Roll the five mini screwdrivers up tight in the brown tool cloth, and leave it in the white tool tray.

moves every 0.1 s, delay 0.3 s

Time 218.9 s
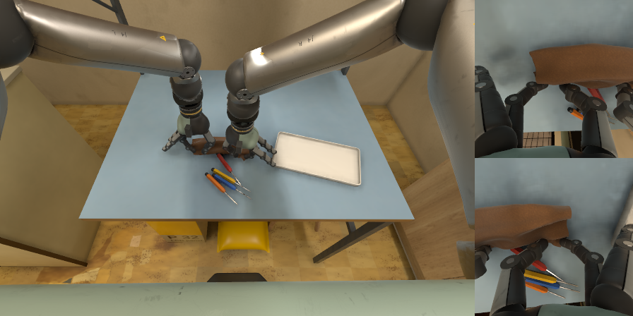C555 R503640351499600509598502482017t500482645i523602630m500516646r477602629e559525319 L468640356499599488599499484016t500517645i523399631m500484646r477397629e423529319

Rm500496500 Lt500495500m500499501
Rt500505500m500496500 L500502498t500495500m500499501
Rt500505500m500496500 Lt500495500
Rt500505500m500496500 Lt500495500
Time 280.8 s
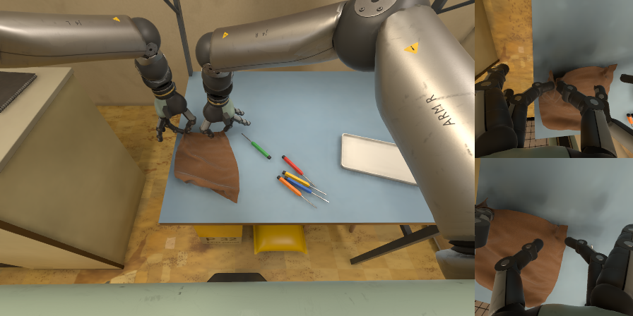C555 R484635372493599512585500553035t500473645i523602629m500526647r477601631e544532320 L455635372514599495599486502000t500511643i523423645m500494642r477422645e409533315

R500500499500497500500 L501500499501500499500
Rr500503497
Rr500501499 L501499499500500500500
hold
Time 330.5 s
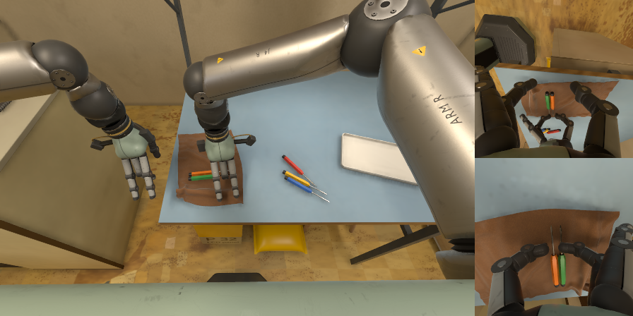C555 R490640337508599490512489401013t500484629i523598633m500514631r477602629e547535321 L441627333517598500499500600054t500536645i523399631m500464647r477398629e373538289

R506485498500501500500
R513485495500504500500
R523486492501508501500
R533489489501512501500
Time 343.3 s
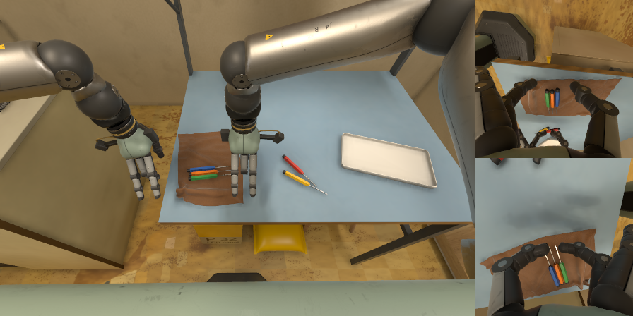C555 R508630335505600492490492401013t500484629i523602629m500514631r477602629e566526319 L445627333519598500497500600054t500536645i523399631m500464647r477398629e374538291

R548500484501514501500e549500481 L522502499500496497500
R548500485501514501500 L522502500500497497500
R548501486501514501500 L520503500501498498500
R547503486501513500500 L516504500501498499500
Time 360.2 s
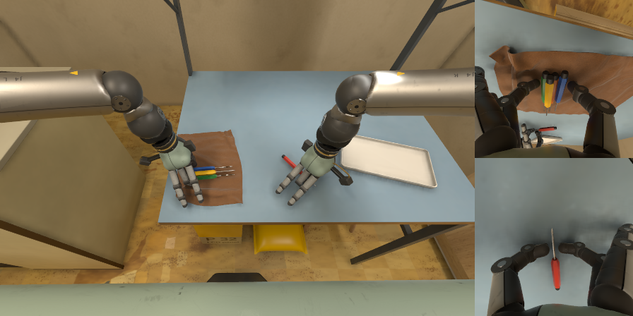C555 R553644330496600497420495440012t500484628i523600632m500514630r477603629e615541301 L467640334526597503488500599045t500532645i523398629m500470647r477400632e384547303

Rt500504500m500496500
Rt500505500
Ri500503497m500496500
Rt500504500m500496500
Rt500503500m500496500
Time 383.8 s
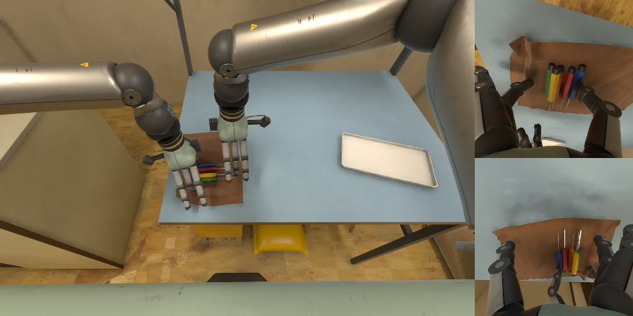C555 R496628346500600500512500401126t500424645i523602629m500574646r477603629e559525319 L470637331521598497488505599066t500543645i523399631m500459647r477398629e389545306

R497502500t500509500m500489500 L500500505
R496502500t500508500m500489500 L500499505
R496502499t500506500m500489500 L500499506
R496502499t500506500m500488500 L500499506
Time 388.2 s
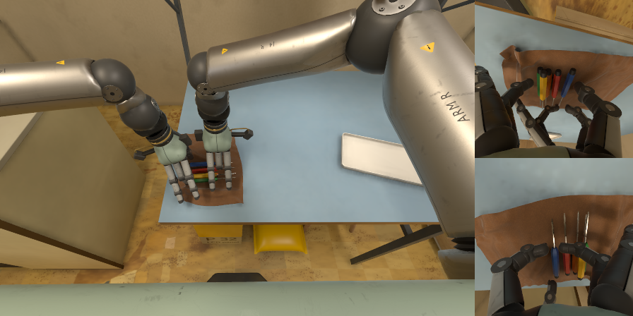C555 R486638344501600497507497400014t500483629i523603629m500515631r477603629e549534321 L465634335526597503488500599066t500543645i523399631m500459647r477398629e383545301

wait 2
R503501500499500500500
R504502501498500500500
R503504500
R502504500
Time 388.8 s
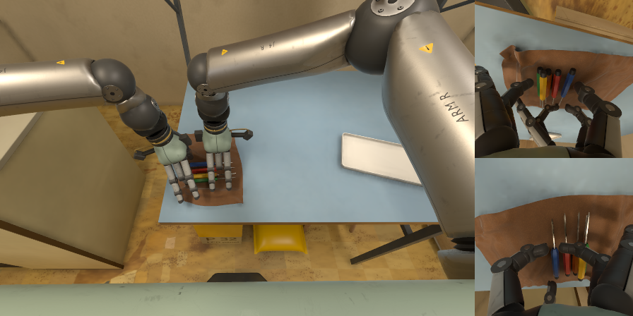C555 R486638344501600497507497400014t500483629i523603629m500515631r477603629e548534321 L465634335526597503488500599066t500543645i523399631m500459647r477398629e383545301

R501505499
R501504499
R501503499
hold
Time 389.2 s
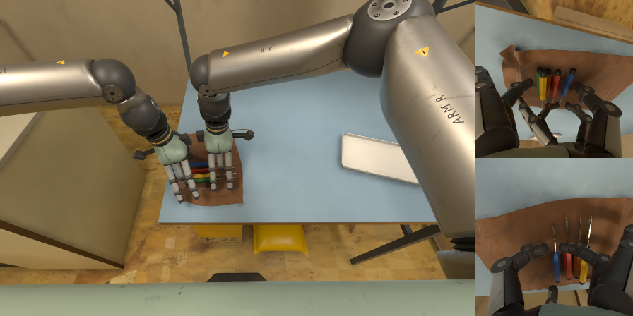C555 R487640345501600495507495400014t500483629i523603629m500515631r477603629e548535321 L465634335526597503488500599066t500543645i523399631m500459647r477398629e383545301

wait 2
Rt500503500m500497500
Rt500505500m500495500
hold
Rt500504500m500495500
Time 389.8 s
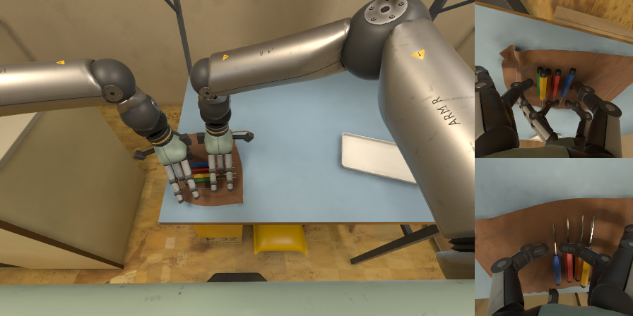C555 R487642345501600495507495400014t500483629i523603629m500515631r477603629e548536321 L465634335526597503488500599066t500543645i523399631m500459647r477398629e383545301

Rt500504500m500495500
Rt500504500m500495500
Rt500504500m500495500
Rt500504500
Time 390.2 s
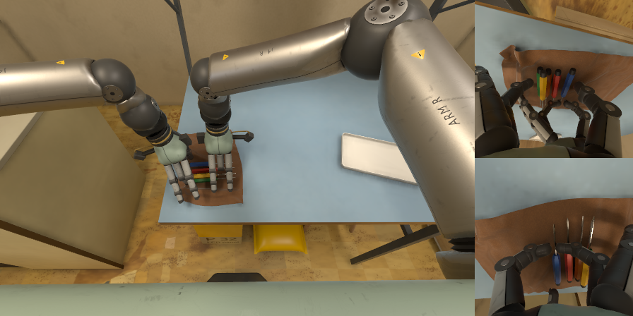C555 R487642345501600495507495400004t500488629i523603629m500510631r477603629e548536321 L465634335526597503488500599066t500543645i523399631m500459647r477398629e383545301

Rt500501499i500499501m500497499r500499501
Rt500502498i500495504m500496497r500495504
Rt500502498i500494505m500495497r500494505
Ri500494505r500494505
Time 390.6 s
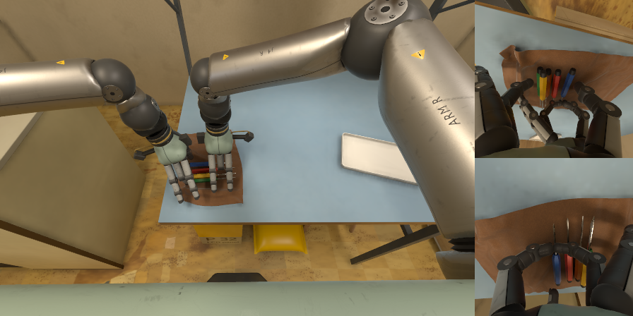C555 R487642345501600495507495400000t500491630i523603629m500506632r477603629e548536321 L465634335526597503488500599066t500543645i523399631m500459647r477398629e383545301

Ri500494505m500496498r500494504
Ri500496503m500497498r500496503
Rt500498499i500500499m500501499r500501500
Rt500494500i500506495m500507500r500506495
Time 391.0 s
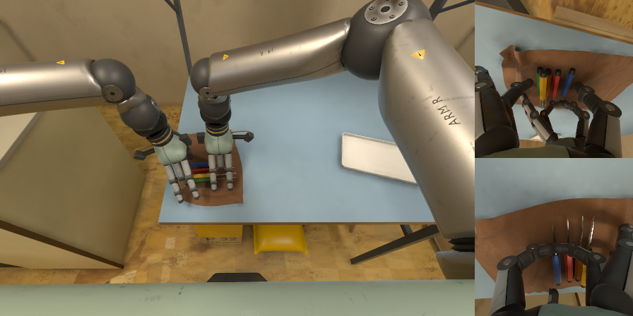C555 R487642345501600495507495400000t500491629i523597634m500505631r477597633e548536321 L465634335526597503488500599066t500543645i523399631m500459647r477398629e383545301

Rt500492500i500508493m500509500r500508494
Ri500506496
Ri500504497m500505500
hold
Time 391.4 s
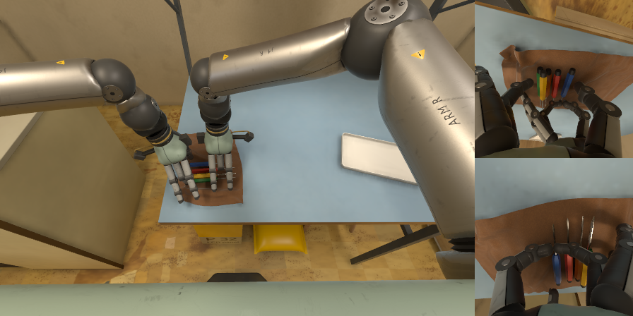C555 R487642345501600495507495400002t500489629i523598633m500508630r477598633e548536321 L465634335526597503488500599066t500543645i523399631m500459647r477398629e383545301

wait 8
R501500499
R501502499
R501503499
R501503498
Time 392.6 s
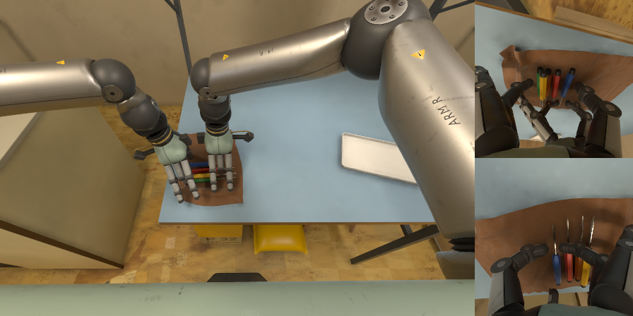C555 R487642345501600495507495400014t500483629i523603629m500515630r477603629e548536321 L465634335526597503488500599066t500543645i523399631m500459647r477398629e383545301

R501502498
R501502499
R501499499
Rm500501501
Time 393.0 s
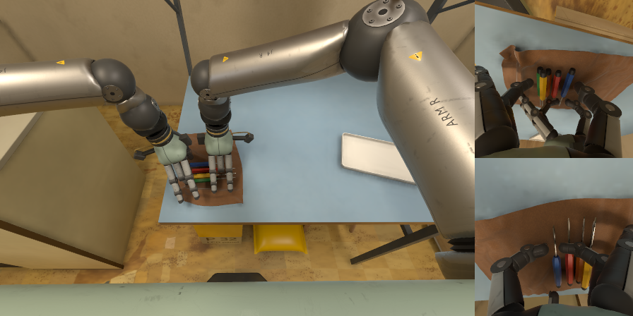C555 R487643345501600495507495400014t500483629i523603629m500515630r477603629e548537321 L465634335526597503488500599066t500543645i523399631m500459647r477398629e383545301

hold
hold
hold
hold
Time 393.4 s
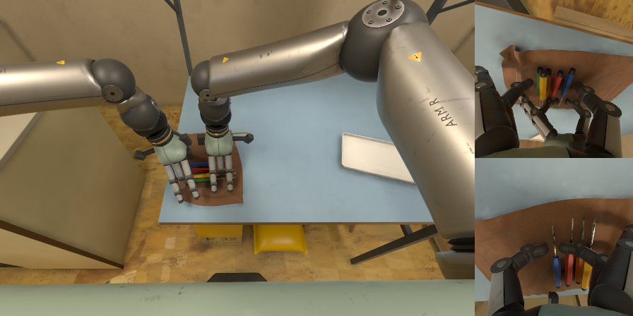C555 R487643345501600495507495400014t500483629i523603629m500515630r477603629e548537321 L465634335526597503488500599066t500543645i523399631m500459647r477398629e383545301

Rt500502500m500499500
Rt500505500m500495500
hold
Rt500504500m500495500
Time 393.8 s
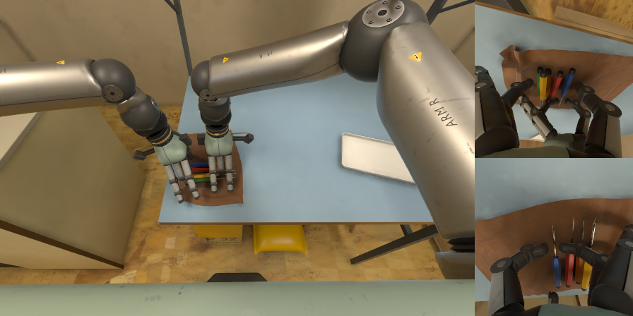C555 R487643345501600495507495400014t500483629i523603629m500515631r477603629e548537321 L465634335526597503488500599066t500543645i523399631m500459647r477398629e383545301

Rt500504500m500495500
Rm500495500
Rt500504500m500495500
Rt500504500m500495500
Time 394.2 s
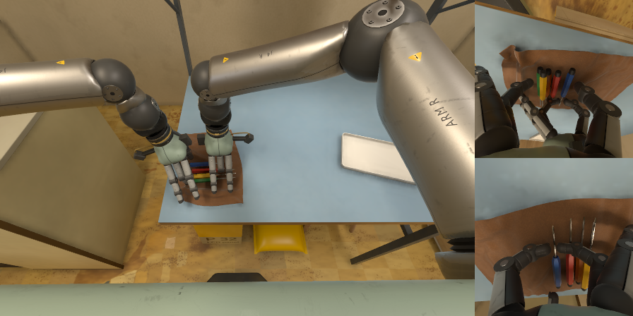C555 R487643345501600495507495400007t500487629i523603629m500511631r477603629e548537321 L465634335526597503488500599066t500543645i523399631m500459647r477398629e383545301

Rt500500499m500499499
Rt500502498i500498502m500495497r500498502
Rt500503498i500494505m500494496r500495505
Ri500492507r500493506
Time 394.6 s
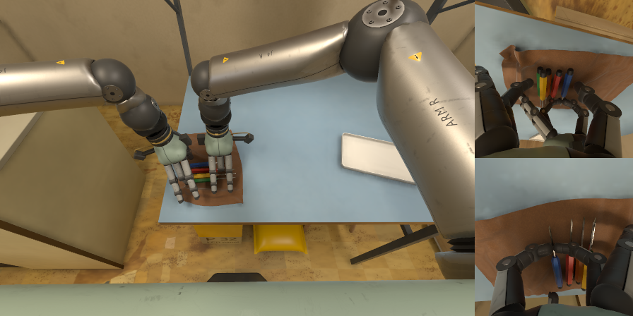C555 R487643345501600495507495400000t500490629i523603629m500506631r477603629e548537321 L465634335526597503488500599066t500543645i523399631m500459647r477398629e383545301

Ri500493506r500493506
Ri500494505r500494505
Rr500494504
Ri500496503r500496503
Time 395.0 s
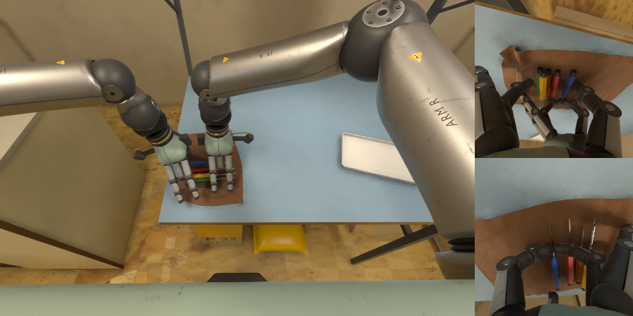C555 R487643345501600495507495400000t500491629i523599633m500505630r477599632e548537321 L465634335526597503488500599066t500543645i523399631m500459647r477398629e383545301

hold
R501497499r500496502
R501494499r500498501
R501492499499500500500
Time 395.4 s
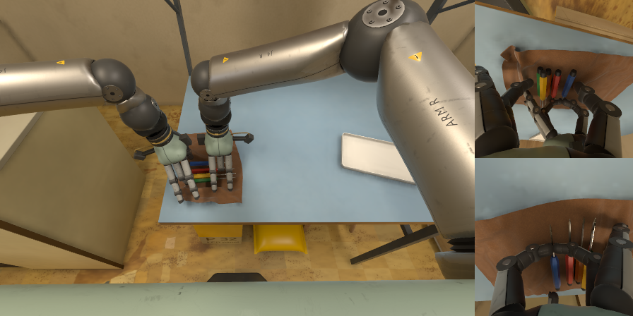C555 R487643345501600495507495400000t500491629i523593637m500505630r477592638e548537321 L465634335526597503488500599066t500543645i523399631m500459647r477398629e383545301

R501491499498500500500r500496502
R500490500496499500500
R501488500493499500500
R502489497490500500500r500496502
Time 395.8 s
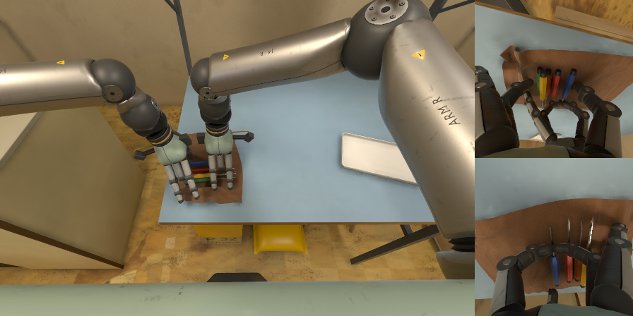C555 R487641345501600494507494400000t500491629i523591638m500505630r477590639e548536321 L465634335526597503488500599066t500543645i523399631m500459647r477398629e383545301

R503491493489500499500
R503494490489500499500 L502502498
R503495489489500499500 L502504497
R504495489489499499500 L502505497
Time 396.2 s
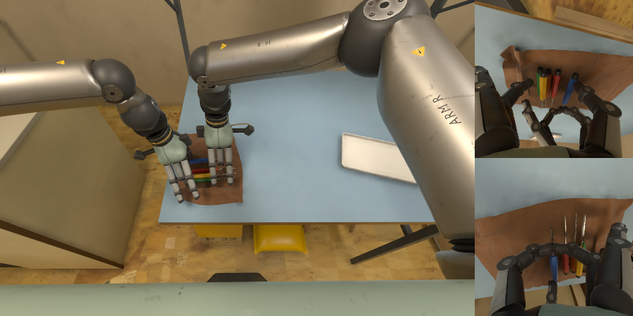C555 R487637344501599484507484402000t500491629i523591639m500505630r477585641e547535321 L465634335526597503488500599066t500543645i523399631m500459647r477398629e383545301

R503495489490499500500e489501498 L502505498
R503497492494500500500e491500498 L502506498
Re495500499 L502505498501500500500
R501499498499500500500 L501505499
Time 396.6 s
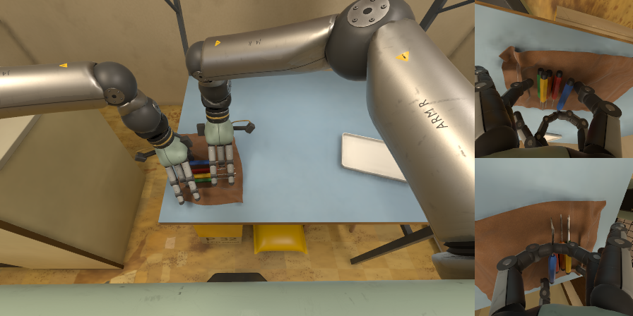C555 R488635340503595468508468406000t500491629i523591639m500505630r477583642e542536320 L465636334526597503488500599066t500543645i523399631m500459647r477398629e383546302

L501504499
L501503499
hold
hold
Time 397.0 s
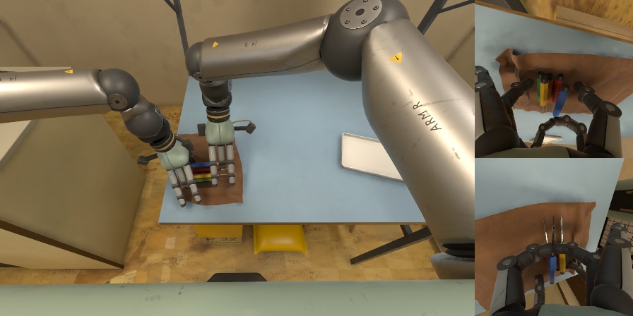C555 R489634338503593463508463408000t500491629i523591639m500505630r477583642e541536320 L466638334526597503488500599066t500543645i523399631m500459647r477398629e384547302

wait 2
L504499499t500499500i500498498m500501500
L508499499t500495500m500505500
L510499498t500492500m500508500
L509498498499500500500t500489500i500498498m500511500
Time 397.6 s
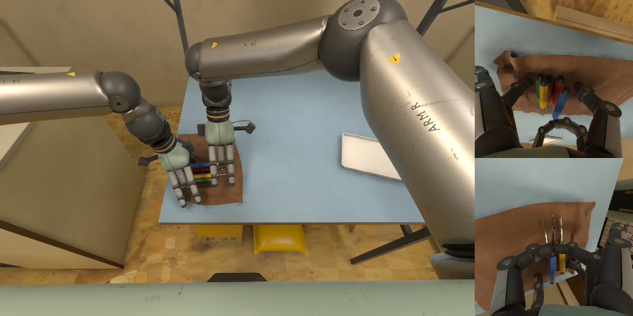C555 R489634338503593462508462408000t500491629i523591639m500505630r477583642e540536320 L466640334526597503488500599066t500543645i523399631m500459647r477398629e384548302

L506498498t500496500m500506500r500501501
L503499497t500487498i500501500m500519496r500504504
Lt500499500i500498498m500501500r500499500
L502499497t500499500i500497497m500501500
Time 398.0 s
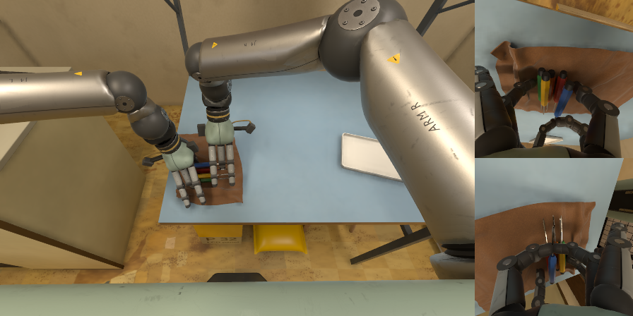C555 R489634338503593462508462408000t500491629i523591639m500505630r477583642e540536320 L469640334526597503488500599054t500537645i523400631m500465647r477398629e386548304

L502499496t500500501i500497498m500495502
hold
L501499498i500496496
Lt500499500i500497497
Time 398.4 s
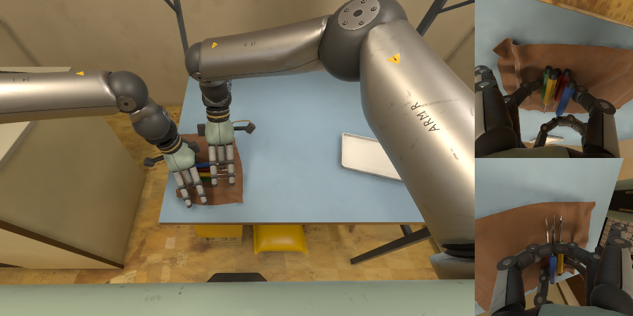C555 R489634338503593462508462408000t500491629i523591639m500505630r477583642e540536320 L470640333526597502488501599041t500531645i523402633m500473646r477398630e386548304

hold
hold
hold
R502502496499501502500
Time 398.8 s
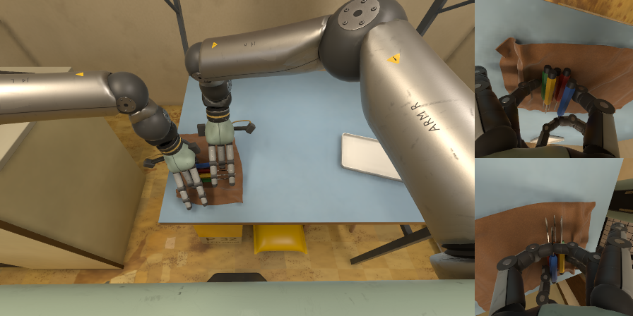C555 R489634338503593462508462408000t500491629i523591639m500505630r477583642e540536320 L470639332526597502488501599042t500531645i523399630m500471647r477399630e386548304

R502504493497503504500
R503505493496503505500
R502505494496503504500
R501505495
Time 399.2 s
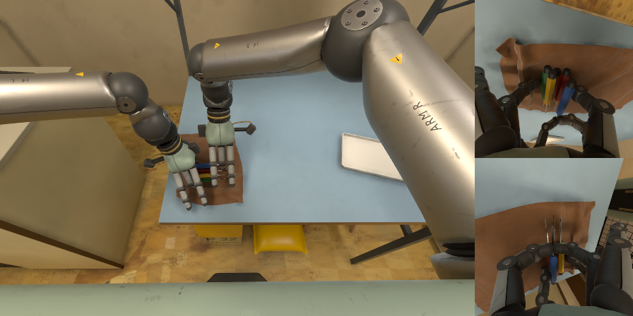C555 R489635337501592461508461408000t500491629i523591639m500505630r477583642e542537320 L470639332526597502488501599042t500531645i523398629m500471647r477399630e386548304

R501504497
R501504497
R501504498
hold
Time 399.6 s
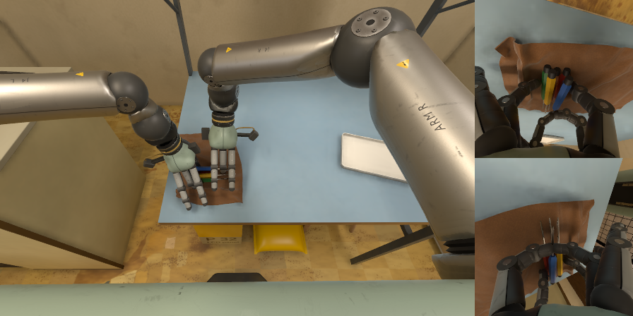C555 R489637335495590457506457410000t500491629i523591639m500505630r477583642e546540321 L470639332526597502488501599042t500531645i523398629m500471647r477399630e386548304

R502500499
hold
R501500498
R500499498500499501500
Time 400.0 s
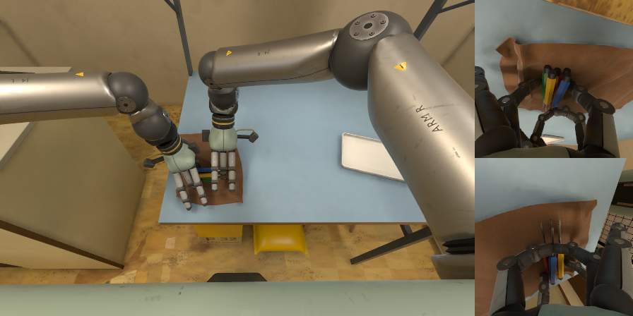C555 R489639335495590457506457410000t500491629i523591639m500505630r477583642e546541322 L470639332526597502488501599042t500531645i523398629m500471647r477399630e386548304

R500499498500497502500
R500498498500496502500
R501500498500497501500
R501501499
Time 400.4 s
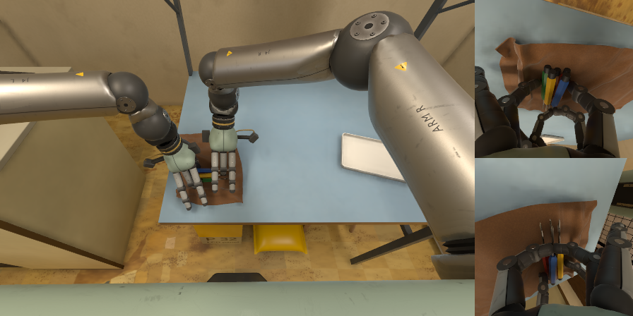C555 R489639335495590457508457410000t500491629i523591639m500505630r477583642e546541322 L470639332526597502488501599042t500531645i523398629m500471647r477399630e386548304

R501502499
hold
R501501499
hold
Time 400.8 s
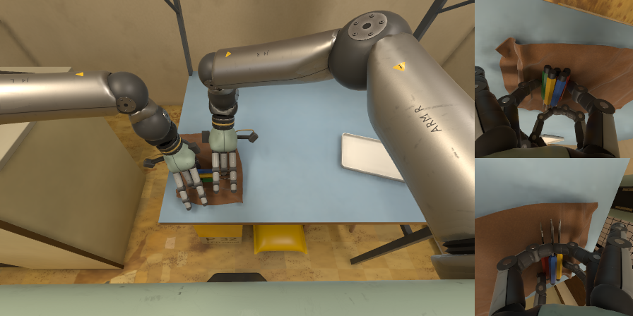C555 R489639334496590457511457410000t500491629i523591639m500505630r477583642e546541322 L470639332526597502488501599042t500531645i523398629m500471647r477399630e386548304

R501500498
hold
hold
hold
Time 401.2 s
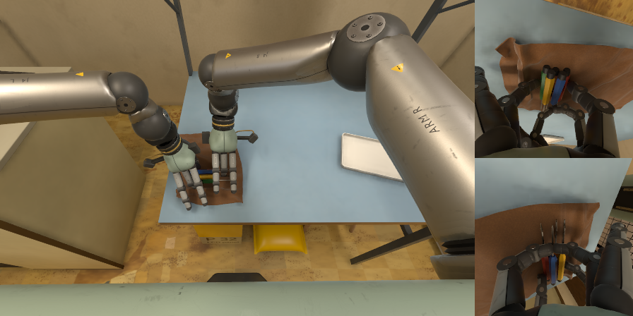C555 R489640334496590457511457410000t500491629i523591639m500505630r477583642e546542322 L470639332526597502488501599042t500531645i523398629m500471647r477399630e386548304

hold
hold
hold
hold
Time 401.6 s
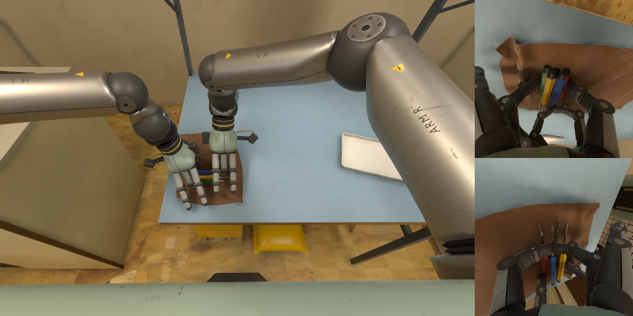C555 R489640334496590457511457410000t500491629i523591639m500505630r477583642e546542322 L470639332526597502488501599042t500531645i523398629m500471647r477399630e386548304

hold
hold
hold
hold
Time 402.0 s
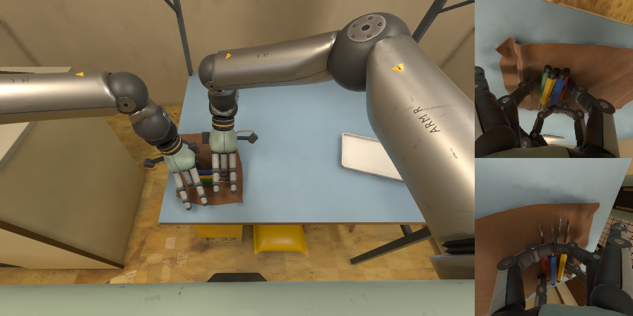C555 R489640334496590457511457410000t500491629i523591639m500505630r477583642e546542322 L470639332526597502488501599042t500531645i523398629m500471647r477399630e386548304

hold
hold
hold
hold
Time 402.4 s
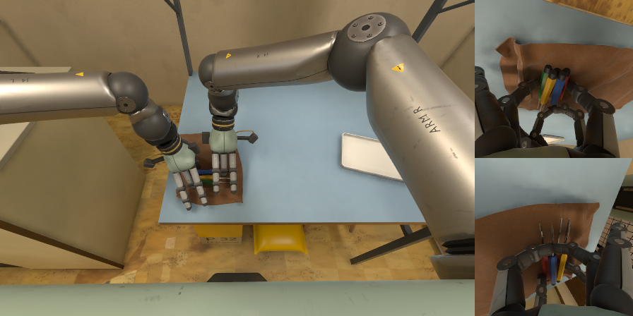C555 R489640334496590457511457410000t500491629i523591639m500505630r477583642e546542322 L470639332526597502488501599042t500531645i523398629m500471647r477399630e386548304

hold
hold
hold
R501498499
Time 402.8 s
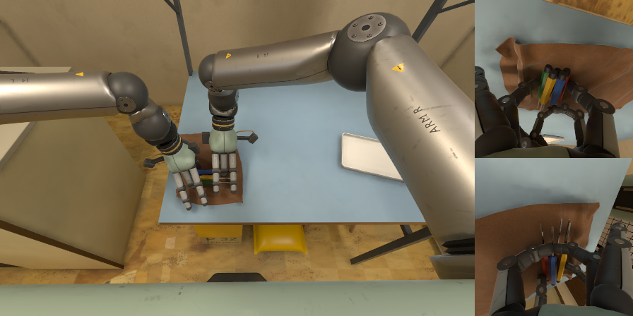C555 R489640334496590457511457410000t500491629i523591639m500505630r477583642e546542322 L470639332526597502488501599042t500531645i523398629m500471647r477399630e386548304

R501496499
R501496499
R501497499
hold
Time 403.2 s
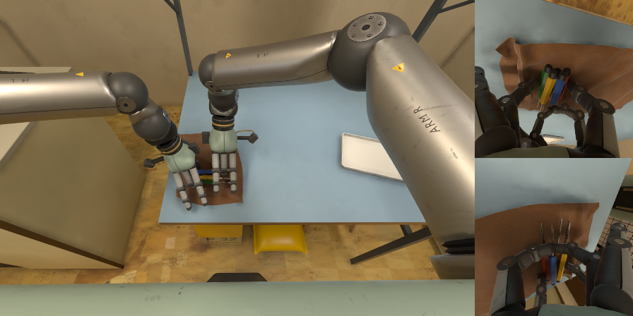C555 R489640334496590457511457410000t500491629i523591639m500505630r477583642e546541322 L470639332526597502488501599042t500531645i523398629m500471647r477399630e386548304

hold
hold
Lt500497500m500504500r500499499
Lt500498499i500501501m500503499
